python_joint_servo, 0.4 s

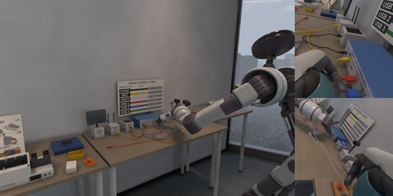R joints 61 95 -42 107 127 -49 -54, 592 -492 1087, 16 11 -98, 60 78 18, 9, tips 24 37 133, 26 80 135, 8 54 93. L joints 70 26 -53 75 -1 -88 147, 934 273 843, 70 -1 -72, 8 -99 9, 0, tips 23 -46 133, 28 -65 136, 9 -55 83. Torso joints 481. Base. Camera -478 1378 1425, 81 -55 -18, -56 -83 0
right.servo_j([1.071, 1.655, -0.731, 1.868, 2.213, -0.863, -0.939])
right.gripper.move(0.009)
right.move_thumb(0.024, 0.037, 0.133)
right.move_index(0.026, 0.080, 0.135)
right.move_middle(0.008, 0.054, 0.093)
left.servo_j([1.220, 0.449, -0.920, 1.315, -0.021, -1.531, 2.568])
left.gripper.move(0.000)
left.move_thumb(0.023, -0.046, 0.133)
left.move_index(0.028, -0.065, 0.136)
left.move_middle(0.009, -0.055, 0.083)
torso.move(0.481)
base.move(0.000, 0.000, 0.000)

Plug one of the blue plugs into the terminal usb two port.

right.servo_j([1.071, 1.652, -0.730, 1.866, 2.211, -0.865, -0.937])
left.servo_j([1.224, 0.443, -0.920, 1.298, -0.022, -1.524, 2.568])
left.gripper.move(0.001)
left.move_thumb(0.025, -0.051, 0.131)
left.move_index(0.029, -0.059, 0.133)
left.move_middle(0.009, -0.054, 0.085)
